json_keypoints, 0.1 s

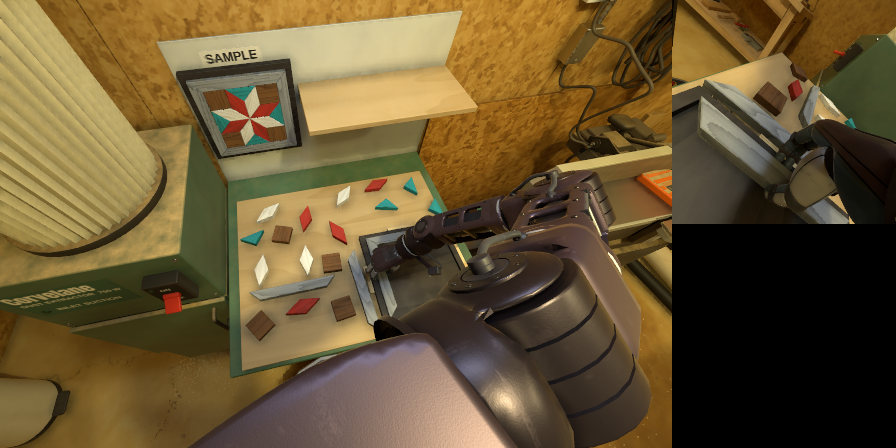R 283 -297 38, 0 -1 -100, 34 94 -1, 24, tips 12 21 105, 20 57 105, 5 57 105, -8 35 48, -18 34 43. Base. Head -32 58. Camera 108 -40 758, 45 -28 -85, -53 -85 0
{"arm": {"points": [282.5, -295.6, 158.3, 275.5, -317.1, 38.4, 290.6, -276.1, 38.1], "thumb": [12.3, 20.6, 104.8], "index": [19.9, 56.7, 105.3], "middle": [5.2, 57.1, 105.2], "ring": [-8.2, 34.8, 47.7], "little": [-18.3, 34.5, 43.3]}, "base": [0.0, 0.0, 0.000], "head": [-0.557, 1.013]}

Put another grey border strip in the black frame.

{"arm": {"points": [282.2, -295.2, 162.8, 274.2, -319.7, 43.0, 291.3, -272.9, 42.6], "thumb": [12.3, 17.6, 104.8], "index": [19.9, 61.7, 105.3], "middle": [5.2, 61.1, 105.2], "ring": [-8.3, 34.0, 48.4], "little": [-18.1, 34.5, 43.4]}, "base": [0.0, 0.1, 0.000]}
